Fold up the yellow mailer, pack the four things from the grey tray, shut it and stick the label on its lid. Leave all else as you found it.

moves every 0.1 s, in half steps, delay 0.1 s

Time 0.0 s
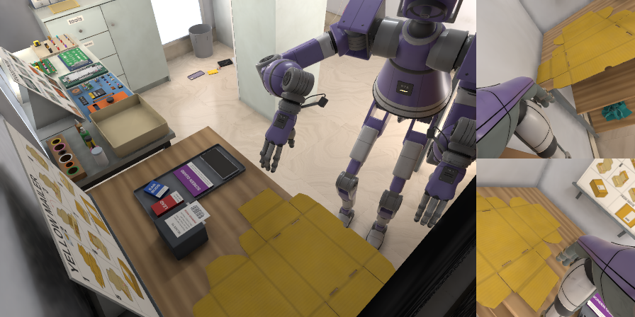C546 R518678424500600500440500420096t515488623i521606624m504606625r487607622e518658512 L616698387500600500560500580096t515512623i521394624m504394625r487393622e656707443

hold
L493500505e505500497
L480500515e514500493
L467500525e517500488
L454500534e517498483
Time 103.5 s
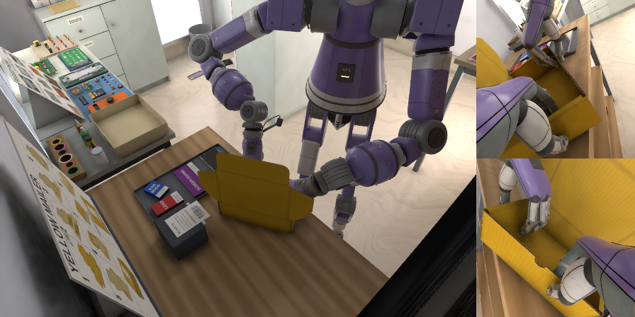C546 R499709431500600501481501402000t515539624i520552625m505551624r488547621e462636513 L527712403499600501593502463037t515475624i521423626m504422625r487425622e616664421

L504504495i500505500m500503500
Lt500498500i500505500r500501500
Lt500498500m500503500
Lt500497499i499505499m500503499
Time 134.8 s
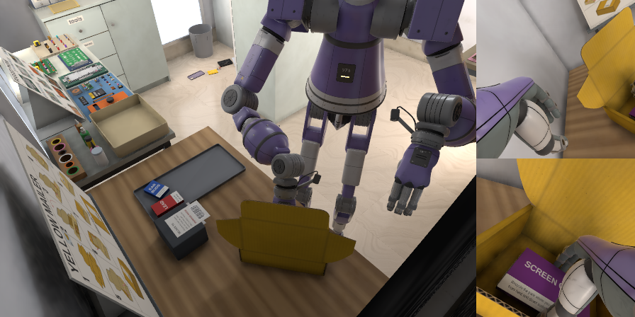C546 R518714375500600499477499403075t515500624i521590626m504590625r487589622e489657467 L577660364489598482551521584030t515476624i521430625m504431625r487430621e647661425

hold
R500500500502500501500t500507501i500497500m500497500
Rt500499500i500499500m500499500r500500501
Ri500501500m500501500r500501500
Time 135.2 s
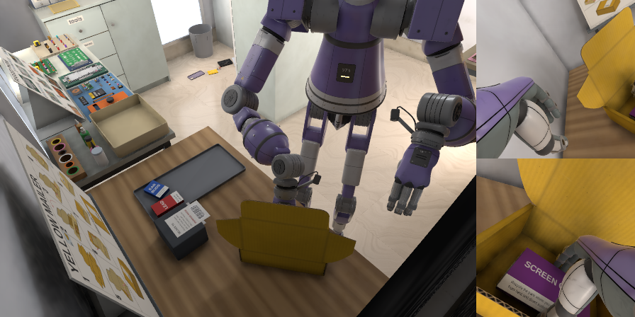C546 R518714375500600499477499403076t515499624i521590626m504590625r487589622e489657467 L577660364489598482551521584030t515476624i521430625m504431625r487430621e647661425

Rt500499500i500502500m500502500r500502500
Rt500499500i500503500m500503500r500503499
Rt500498500i500503500m500503500r500504500
Rt500497500i500503500m500504500r500505500
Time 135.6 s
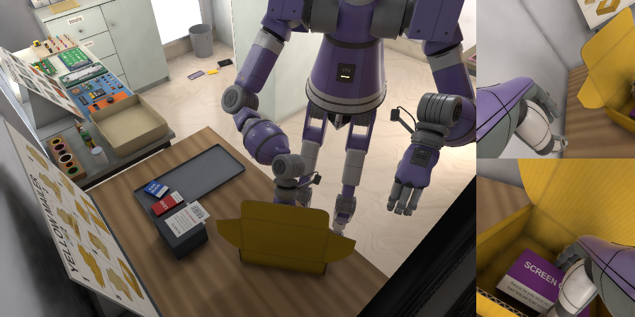C546 R518714375499600499477499403080t515497624i521592626m504593625r487592622e489657466 L577660364489598482551521584030t515476624i521430625m504431625r487430621e647661425

Rt500499500i500504500m500505500r500506500
Rr500505500
Ri500503500
R499490502
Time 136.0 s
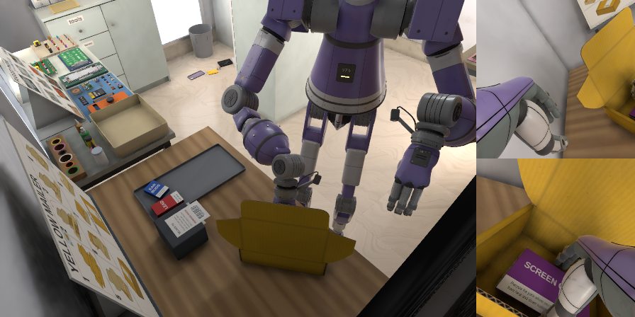C546 R518714375499600499477499403087t515495624i521597626m504598625r487598622e489657466 L577660364489598482551521584030t515476624i521430625m504431625r487430621e647661425

R500474503e487488497
R502452501
R502432501
R496422505497500500500
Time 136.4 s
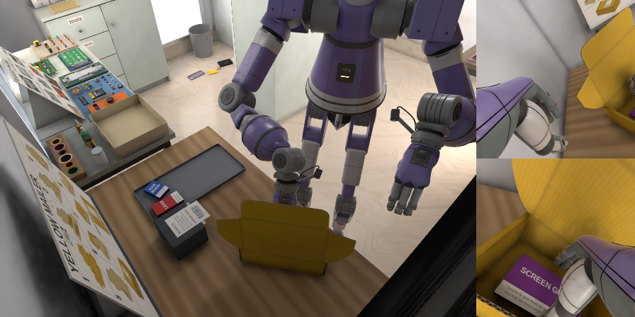C546 R518707376499600499477499403087t515496624i521598626m504598625r487599622e487655466 L577659364489598482551521584030t515476624i521430625m504431625r487430621e647661425

R488422511492500501500
R478434518485500503500
R468458526478500505500
R464476528476500507500
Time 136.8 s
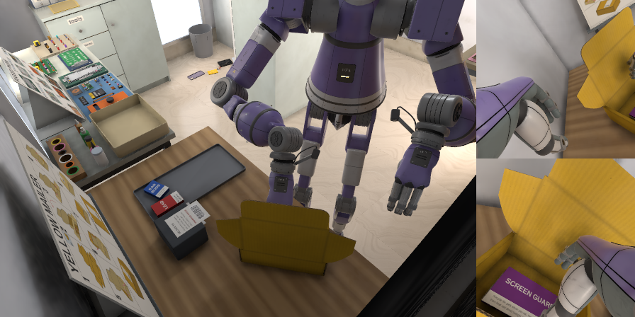C546 R515692378498599490477490403087t515496624i521598626m504598625r487599622e481652469 L577660364489598482551521584030t515476624i521430625m504431625r487430621e647661425

R467486527476500507500e467494556
R476492519483500504500
R490498510492500501500
hold
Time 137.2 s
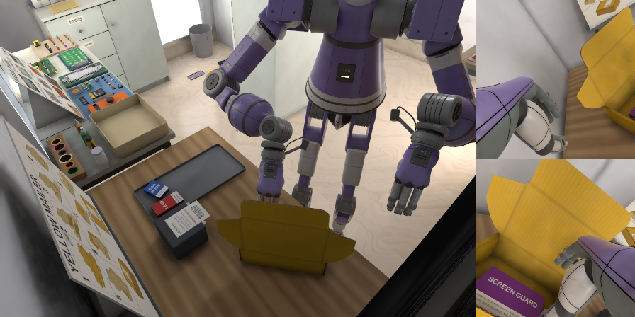C546 R508689383494597476478475406087t515496624i521598626m504598625r487599622e474651480 L577660364489598482551521584030t515476624i521430625m504431625r487430621e647661425

hold
R498500499
R498498499 L500498500
R500496500 Le495506493
Re494512495 L500498500e493512489
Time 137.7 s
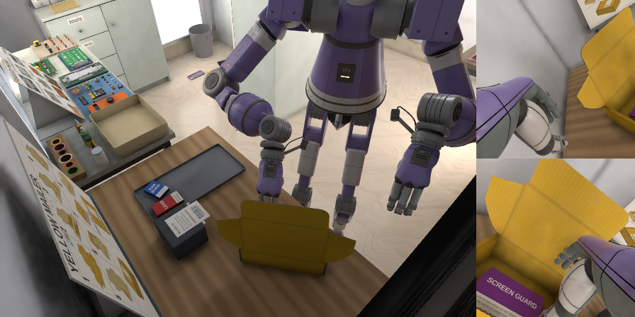C546 R508689382494597475477475406087t515496624i521598626m504598625r487599622e474651481 L577659364489598482551521584030t515476624i521430625m504431625r487430621e647661425

R500498500e491520492 L500498500e492518481
R498494499499500502500e490522490 Le492520475
R498498499e487528487 Le490524468
Re487532484 Le488528464
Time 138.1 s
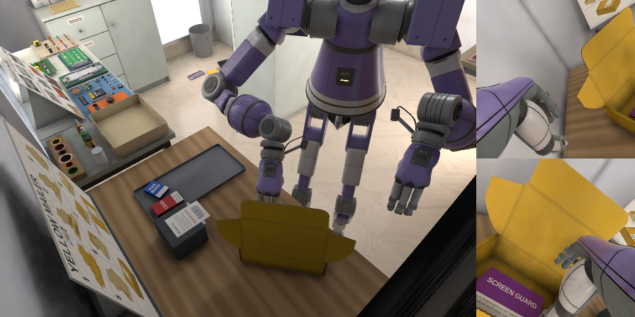C546 R508689383494597475477475406087t515496624i521598626m504598625r487599622e473655479 L578659364489598482551521584030t515476624i521430625m504431625r487430621e645665421

Re488538483 Le485530459
Re487540481 Le482530456
Re488538480 Le480528455
R506540499 L504506493
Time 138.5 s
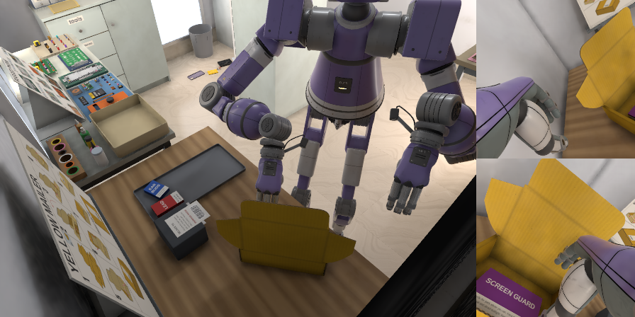C546 R508683383493596473478472407087t515496624i521598626m504598625r487599622e470660476 L577659365489598482551521584030t515476624i521430625m504431625r487430621e643670415

R505586507
L503506500
hold
hold
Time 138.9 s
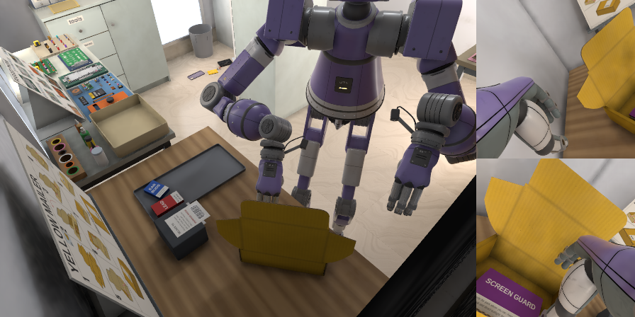C546 R508688382494597475478474406087t515496624i521598626m504598625r487599622e471661477 L577659364489598482551521584030t515476624i521430625m504431625r487430621e643670416

hold
L504502498 B500499500
L505502497 B499498501
L505502494 B498497501
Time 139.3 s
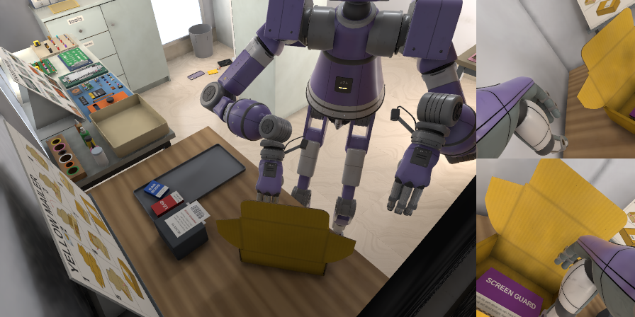C546 R508688383494597475478474406087t515496624i521598626m504598625r487599622e471661477 L578659364489598482551521584030t515476624i521430625m504431625r487430621e643670416

L505502494 B497496501
L506500492 B497494500
L507500488 B497493500
L509500486 B496492501
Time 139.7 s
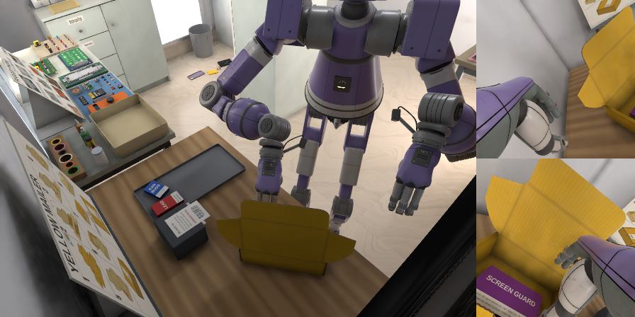C546 R507688384494597475478474406087t515496624i521598626m504598625r487599622e470661478 L578659364489598482550521584030t515476624i521430625m504431625r487430621e643669418

L511502486 B495491501
L513502485 B495490501
L514500483 B495490501
L514500480500502500500 B494489502
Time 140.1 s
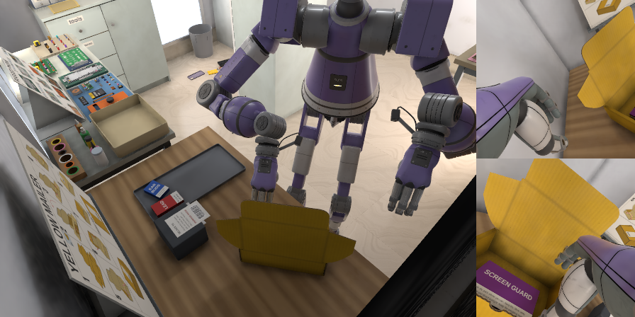C546 R505688387494597475478474406087t515496624i521598626m504598625r487599622e467661481 L578660364489598482550521584030t515476624i521430625m504431625r487430621e642668421

L515500479 B494488502
L517500480 B494487502
L518500478 B493487501
L518500476 B493486501
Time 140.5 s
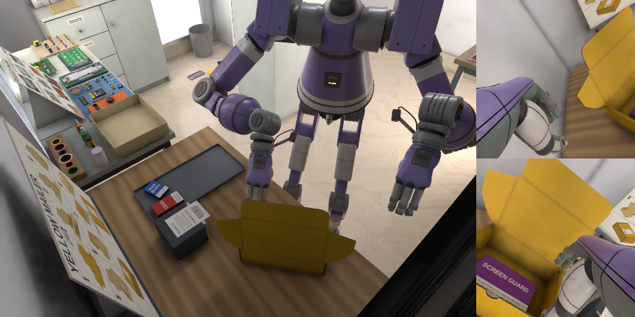C546 R501688391494597475478474406087t515496624i521598626m504598625r487599622e463661485 L578659364489598482551521584030t515476624i521430625m504431625r487430621e640667425

L520500475 B493486502
L520500475 B492485502
L519500474500502500500 B492485502
L518500476 B492485502
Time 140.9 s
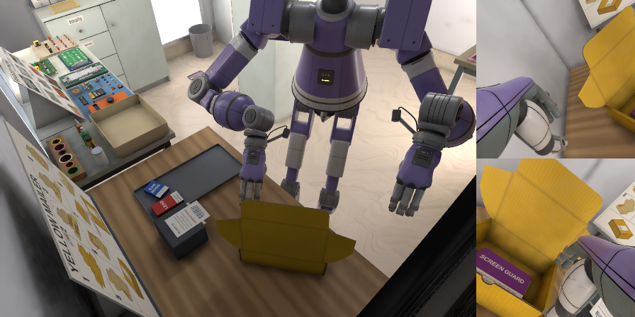C546 R497688395494597475479474406087t515496624i521598626m504598625r487599622e458661489 L578660363489598483550521584030t515476624i521430625m504431625r487430621e638666430

L519500474 B492485502
L523500472 B492484502
R500500500 L520498475 B492485502
L519500474 B492485502
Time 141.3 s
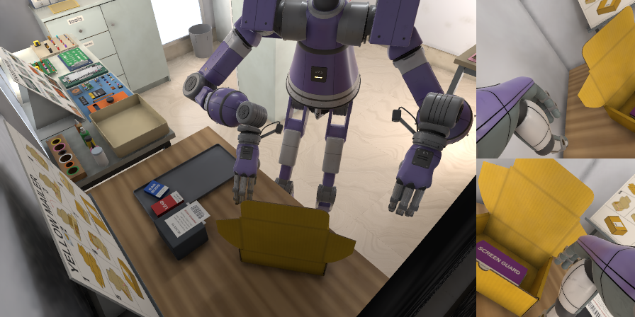C546 R493688401494597475479474406087t515496624i521598626m504598625r487599622e453661494 L578659363489598483551521584030t515476624i521430625m504431625r487430621e635664435

L520502475500502500500 B493486502
L520500475 B493486502
L518500476 B493486501
L516500477 B493486501
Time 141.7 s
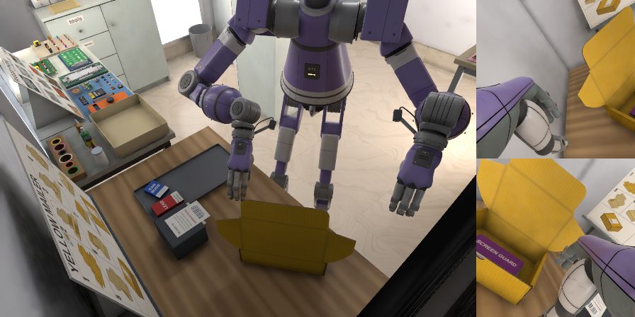C546 R489688405495597475480474405087t515496624i521598626m504598625r487599622e449661499 L579660363489598483551520584030t515476624i521430625m504431625r487430621e632662439

L517500480 B493487502
L517500480 B494488502
L515500481 B494489501
L514500480 B495489501
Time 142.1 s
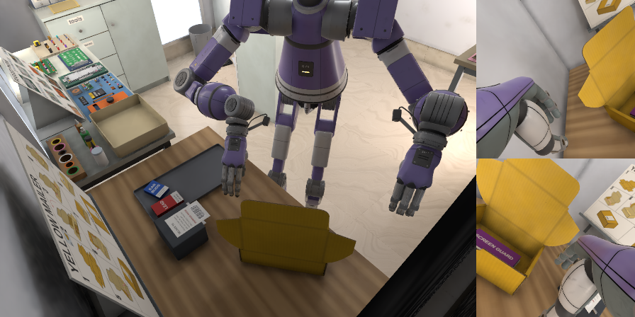C546 R485688410495597475480474405087t515496624i521598626m504598625r487599622e444661503 L578659364489598483550520584030t515476624i521430625m504431625r487430621e628660443

L511500483500502500500 B495490501
L511500486 B495491501
L511500486 B496492501
L510500488 B497493501
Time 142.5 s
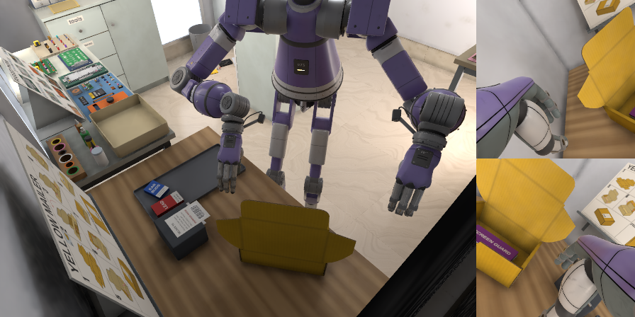C546 R482688413495597475481474405087t515496624i521598626m504598625r487599622e441661506 L578659363489598483551520584030t515476624i521430625m504431625r487430621e625659445

L506502489 B497494501
L506502492 B497496501
L507500495 B498497500
B499498500
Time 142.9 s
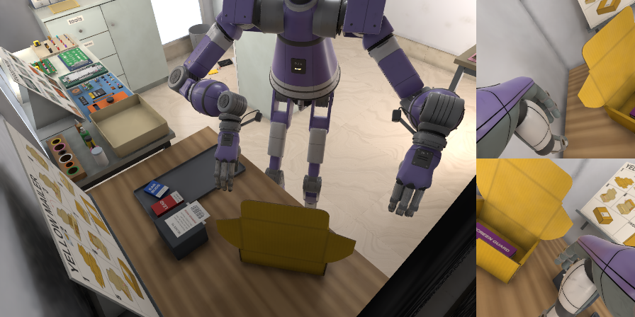C546 R480688415495597475481474405087t515496624i521598626m504598625r487599622e439661508 L578660363489598483551520584030t515476624i521430625m504431625r487430621e624658447

B499498500
L500500497
hold
hold
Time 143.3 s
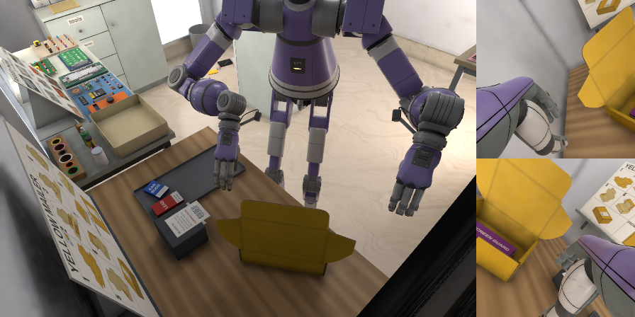C546 R479688415495597475481474405087t515496624i521598626m504598625r487599622e439661509 L578660364489598483551520584030t515476624i521430625m504431625r487430621e623658447

hold
hold
hold
R500498500 L500498500
R500496500e498506496 L500496500e501504496
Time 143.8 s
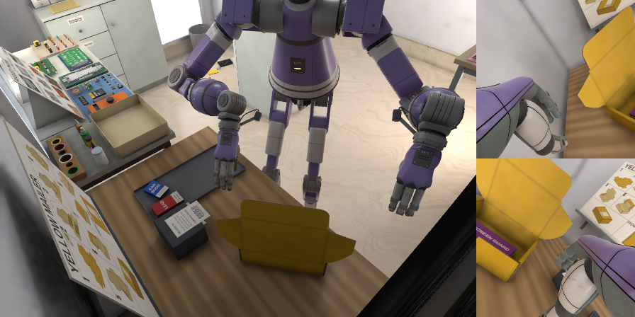C546 R479688415495597475481474405087t515496624i521598626m504598625r487599622e439661509 L578659364489598483551520584030t515476624i521430625m504431625r487430621e623658447

Re496514492 Le502510488
Re492524488 L500498500e501518486
Re493528484 Le502520481
Re492532481 Le502524478
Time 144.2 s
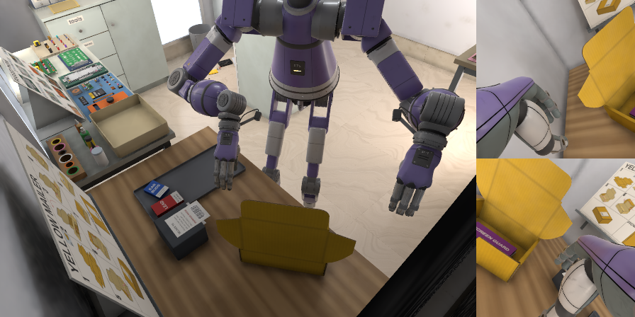C546 R479688416495597475481475405087t515496624i521598626m504598625r487599622e438663507 L578659363489598483551520584030t515476624i521430625m504431625r487430621e623660445

Re492534478 Le501524477
Re492534478 L500498500e499524476
Re493534476 Le499524476
Re495532478 Le499522479
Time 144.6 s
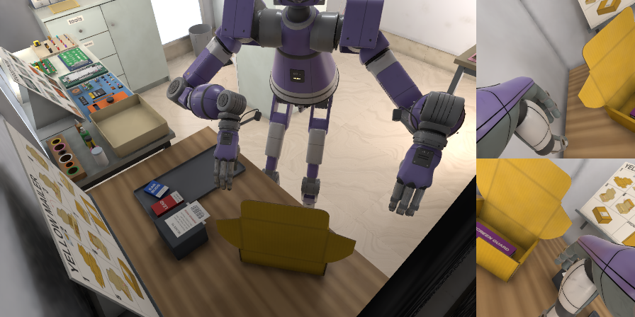C546 R479688416495597475481474405087t515496624i521598626m504598625r487599622e436671503 L578659364489598483551520584030t515476624i521430625m504431625r487430621e623665441

R500500500e497528479 L500500500e498518480
Re497524482 Le500516484
R501502498e499518486 Le499512489
Re499512492 L500502500e499508492
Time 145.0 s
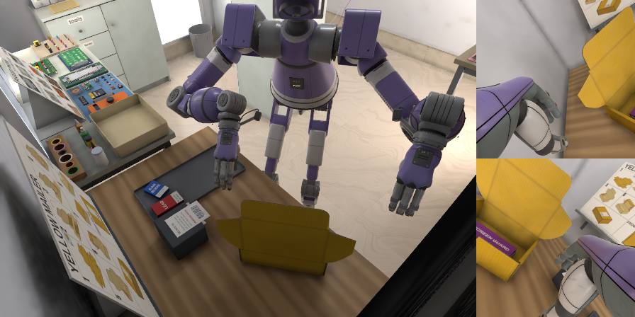C546 R479688416495597475481474405087t515496624i521598626m504598625r487599622e435677499 L578659364489598483551520584030t515476624i521430625m504431625r487430621e623669436

R500502500 Le498506496
L500502500
hold
hold
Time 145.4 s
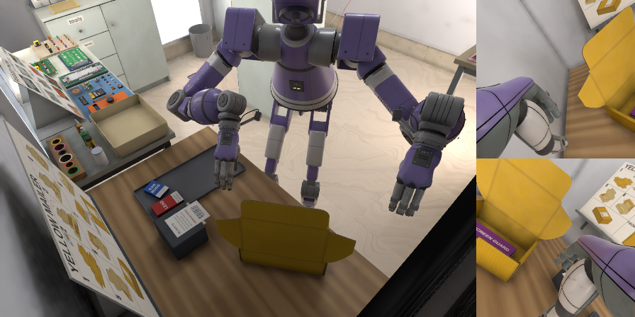C546 R480688415495597475481474405087t515496624i521598626m504598625r487599622e435679497 L578659364489598483551521584030t515476624i521430625m504431625r487430621e623671435

R500502500
hold
R489502501502496501500t500507500i500496499m500495500r500495500
R469504500503486500500t500512500i500491499m500489500r500490500
R449504499504478501500t500512500i500490499m500488500r500489500
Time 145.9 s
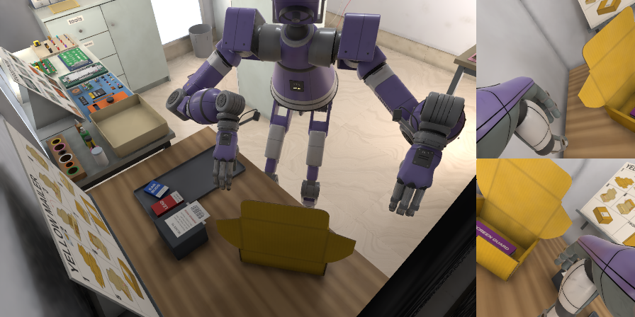C546 R478689416495597476484475405081t515499624i521595626m504595625r487596622e434678498 L578659363489598483551520584030t515476624i521430625m504431625r487430621e623671435

R435504501504472501500t500512500i500488500m500488500r500489500
R428506500506468499500t500502500i500498500m500499500
R425506500507466501500t500506500i500496500m500499500r500494500
R426504499506468502500t500503500i500496500m500496500r500497500
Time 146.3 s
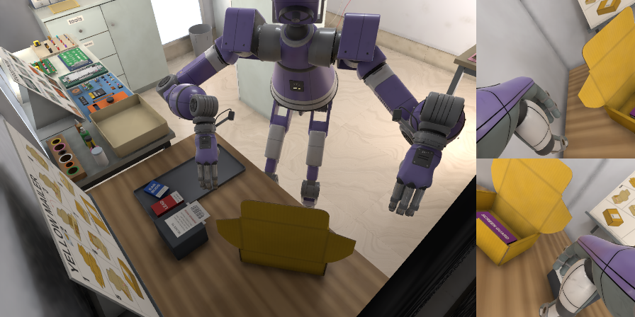C546 R464690416499598479505479402060t515510624i521585625m504585625r487584622e425670510 L578659364489598483551521584030t515476624i521430625m504431625r487430621e623671435

R423504499504468501500t500504500i500494500m500495500r500496500
R425506500506468499500t500502500m500495500r500498500
R425506500507468501500t500504500i500498500m500499500
R426506499506468502500t500501500m500499500
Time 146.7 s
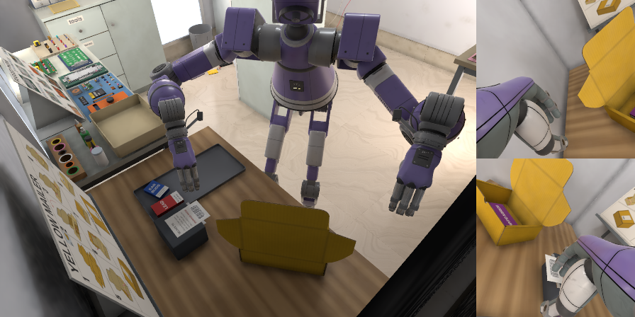C546 R448691416503599484528484405050t515514624i521580625m504580625r487580622e420661517 L578659364489598483551521584030t515476624i521430625m504431625r487430621e623671435

R427506497506468502500t500503500i500498500m500498500
R429510498507466501500t500499500i500499500m500499500
R430514500509468502500
R442528499507472504500
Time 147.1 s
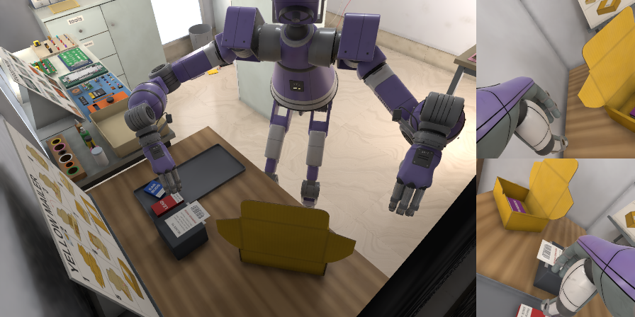C546 R432692416506599490550488414047t515516624i521578625m504578625r487580622e420660513 L578659364489598483551520584030t515476624i521430625m504431625r487430621e623671435

R462548499509480508500
R480558499511490509500
R494552498509498508500
R500540500506500505500
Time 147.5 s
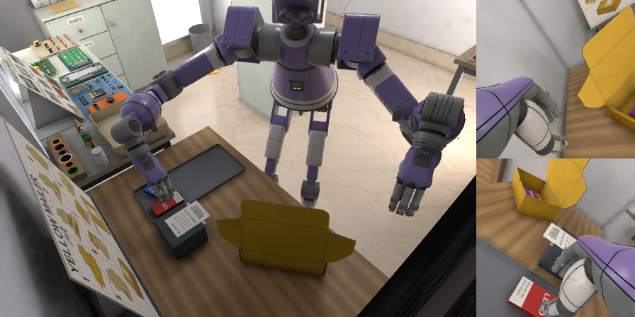C546 R425702416503600497561496421048t515515624i521578625m504579625r487580622e423662506 L578659363489598483551520584030t515476624i521430625m504431625r487430621e623671435

R500518500
hold
hold
R500518500
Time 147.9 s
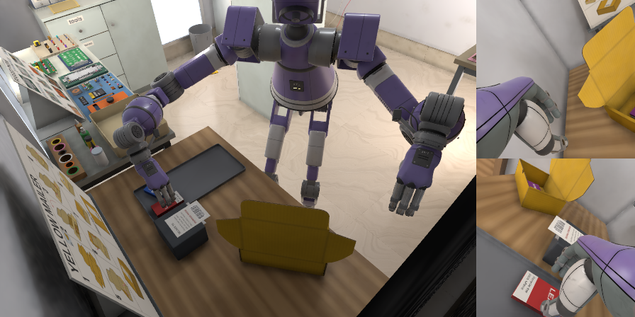C546 R425706416501600499560499420048t515515624i521578625m504579625r487580622e423663504 L578659364489598483551520584030t515476624i521430625m504431625r487430621e623671435

R498534499
R498540499500498500500
R497534500
R500528500
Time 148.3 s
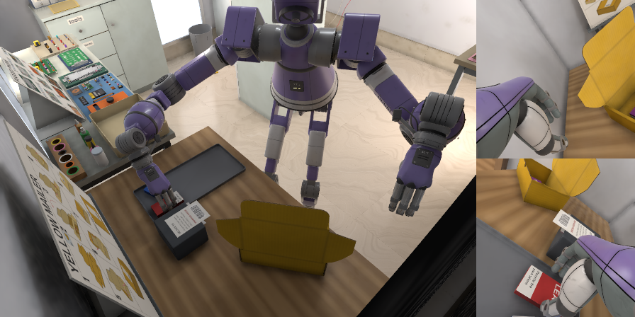C546 R424712415501600499561499421048t515515624i521578625m504579625r487580622e424665504 L578660363489598483551520584030t515476624i521430625m504431625r487430621e623671435

R500522500
hold
R500506500
hold
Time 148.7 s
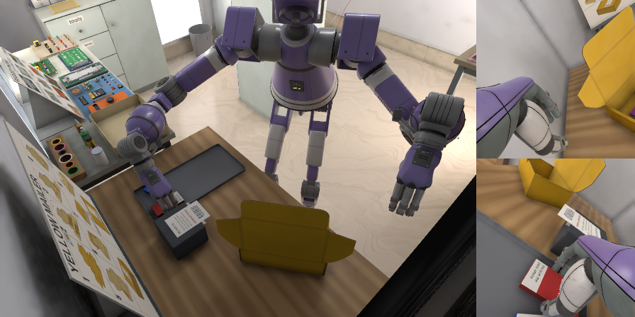C546 R424716415501600499561498421049t515515624i521578625m504579625r487580622e425667504 L578659364489598483551520584030t515476624i521430625m504431625r487430621e623671435

hold
Ri500497500m500497500r500497500
Ri500495500m500495500r500495500
Ri500500501m500495500r500494500
Rt500504500i500499500m500500499r500495500
Rt500510499i500498499
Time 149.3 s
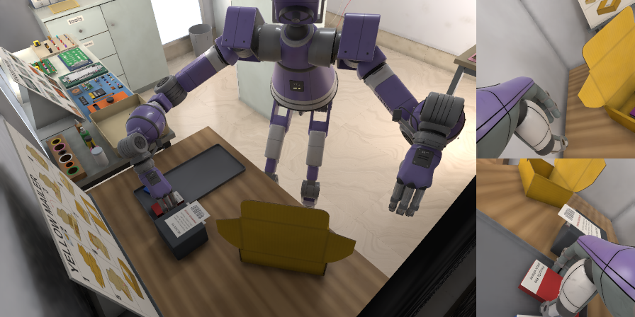C546 R424716415501600499561499421048t515513624i521577626m504576626r487575622e425667504 L578660364489598483551520584030t515476624i521430625m504431625r487430621e623671435

Rt501514498i500494499m500499499r500498499
hold
R499500502t500512498i500493499m500496499
hold
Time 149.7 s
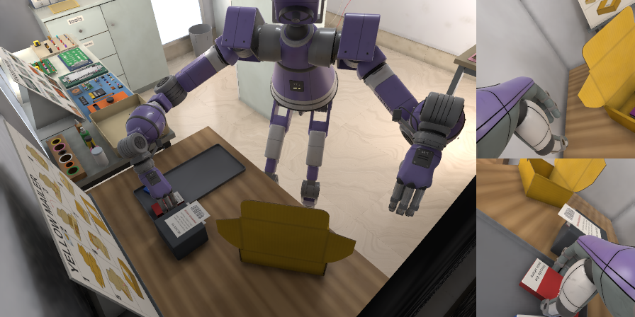C546 R424716415501600499561499421045t516516624i521577625m504577625r487575622e425667504 L578660364489598483551520584030t515476624i521430625m504431625r487430621e623671435

R499500502t499511499
R499500502m501497500r501498500
hold
R499496502
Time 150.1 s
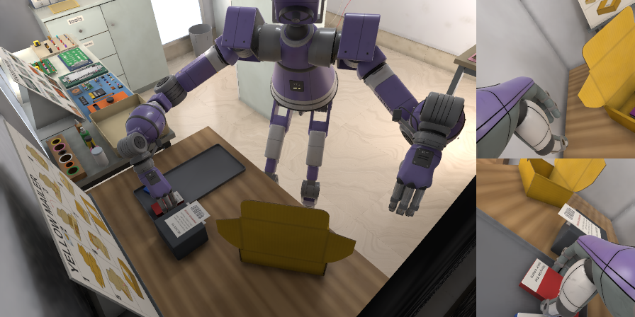C546 R424716416501600499561499421045t516516624i521576625m504576625r487575622e425667504 L578660364489598483551520584030t515476624i521430625m504431625r487430621e623671435

R499484502e493488502
R500468500e491482505
R502452501497500497500
R500436500495500496500
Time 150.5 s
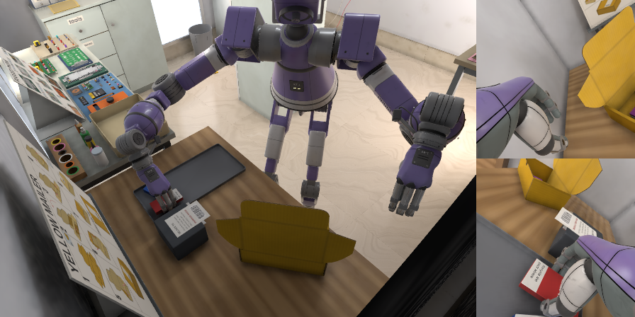C546 R424712416501600499561498421045t515516624i521576625m504576625r488575622e424665505 L578660363489598483551520584030t515476624i521430625m504431625r487430621e623671435

R504420498492504494500
R515416494491508492500
R537434486491518495500
R559458479490528497500
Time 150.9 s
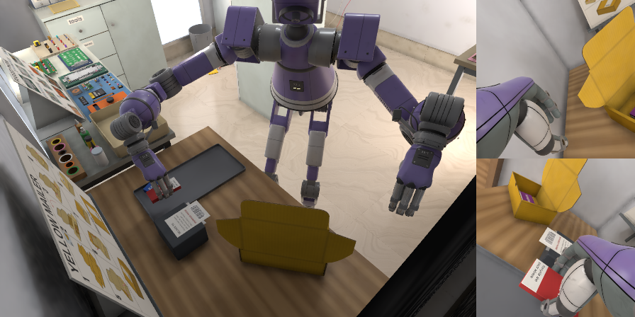C546 R426695415505600493557491418045t515516624i521576625m504576625r488575622e422661507 L578659364489598483551520584030t515476624i521430625m504431625r487430621e623671435

R571480473491532498500
R577490473494534498500
R577494473494534498500
R577496473493534496500
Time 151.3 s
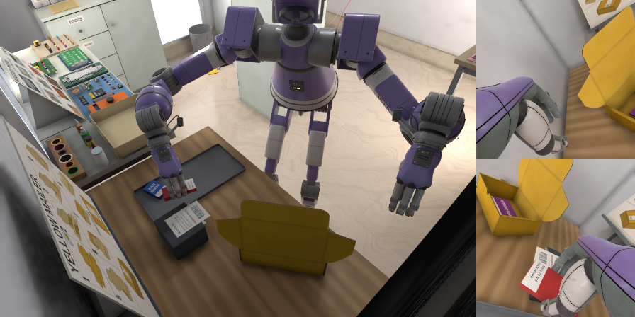C546 R442691409503599486536486408045t515516624i521576625m504576625r488575622e421661509 L578660364489598483551520584030t515476624i521430625m504431625r487430621e623671435

R579494470494532498500e515518469
R584496468496532499500
R589496464497532497500
R592498464497532497500
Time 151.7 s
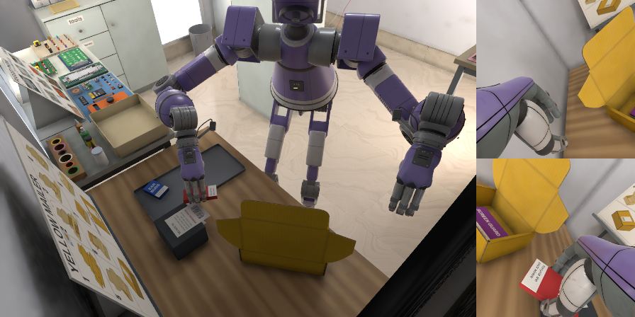C546 R459690402500598482513482402045t515516624i521576625m504576625r488575622e425665503 L578659364489598483551520584030t515476624i521430625m504431625r487430621e623670435

R596496462498528499500
R600500460503524500500
R601504459506518499500
R602504457507514498500e578506411
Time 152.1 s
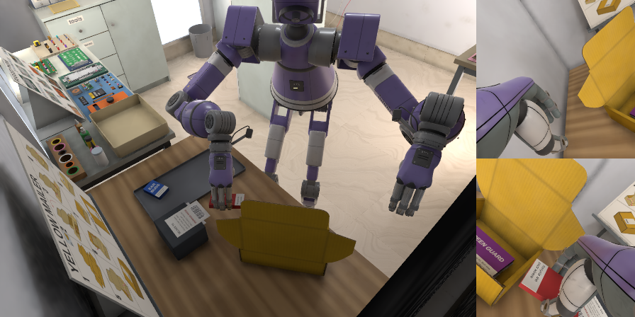C546 R480690394498598483493483402045t515516624i521576625m504576625r488575622e437673486 L578659364489598483551520584030t515476624i521430625m504431625r487430621e623670435

R600504458508512499500e579496420
R602506457510510498500e586492423
R601506459510508498500
R600508460510508498500
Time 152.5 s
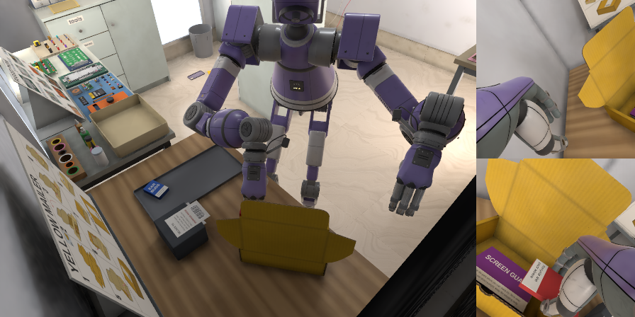C546 R502691385499599490484490402045t515516624i521576625m504576625r488575622e455673468 L578660363489598483551520584030t515476624i521430625m504431625r487430621e623670435

R600506460510508498500
R594506461508508499500
R578504468506506499500e572464463
R555502478504504498500e541460472
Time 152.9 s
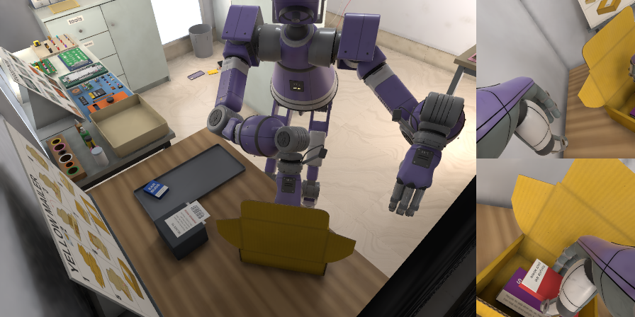C546 R523693377499600497478497402045t515516624i521576625m504576625r488575622e476669456 L578660363489598483551520584030t515476624i521430625m504431625r487430621e623671435

R529500487
hold
R500500500500500500500
hold
Rt500512498i500495500m499496499
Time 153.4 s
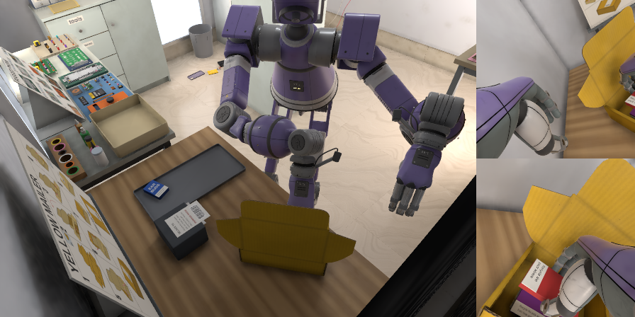C546 R528693375500600499477499403045t515516624i521576625m504576625r488575622e482664452 L578660364489598483551520584030t515476624i521430625m504431625r487430621e623671435

R500504500
R500520497e493500502
R499540494497500500500e489498501
R496554492e487496500
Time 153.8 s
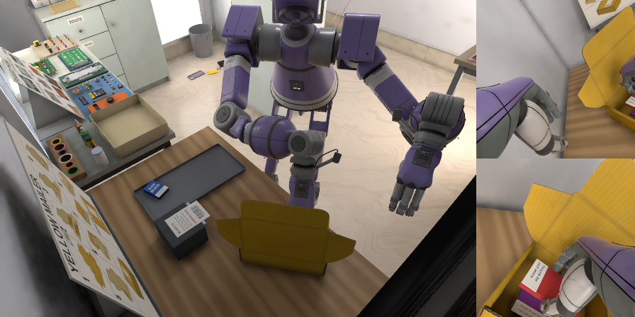C546 R528695375500600499477499403045t515516624i521577626m503576625r488576622e482664452 L578660364489598483551520584030t515476624i521430625m504431625r487430621e623671435

R499562492e490494500
R498552493e494492498
R500540497e497492497
R498528499501500498500e496494499
